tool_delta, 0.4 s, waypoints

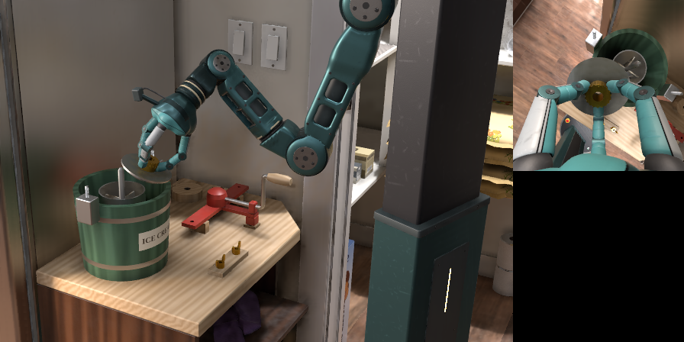R -214 649 1580, -50 86 -1, 33 21 92, 31, tips 0 -24 152, 19 11 152, -23 13 151. Base. Camera 941, 1 39 92, 100 -2 0

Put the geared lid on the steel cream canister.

R581537514490477502485t500515494i481489490m517489492
